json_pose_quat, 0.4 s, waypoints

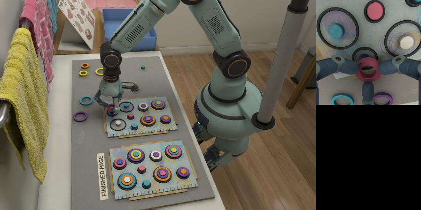R 444 -31 56, 1 1 -100, 78 63 1, 31, tips 0 -24 132, 21 12 132, -20 11 132. Base. Camera 571 775 839, -28 -68 -68, -95 30 9
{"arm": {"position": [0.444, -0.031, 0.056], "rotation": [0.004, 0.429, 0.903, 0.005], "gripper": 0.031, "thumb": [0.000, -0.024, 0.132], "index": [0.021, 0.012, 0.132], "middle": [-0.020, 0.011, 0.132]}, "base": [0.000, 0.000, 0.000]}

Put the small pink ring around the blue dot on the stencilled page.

{"arm": {"position": [0.440, -0.035, 0.051], "rotation": [0.003, 0.429, 0.903, 0.003], "gripper": 0.016, "thumb": [0.000, -0.021, 0.131], "index": [0.016, 0.008, 0.129], "middle": [-0.014, 0.008, 0.130]}}
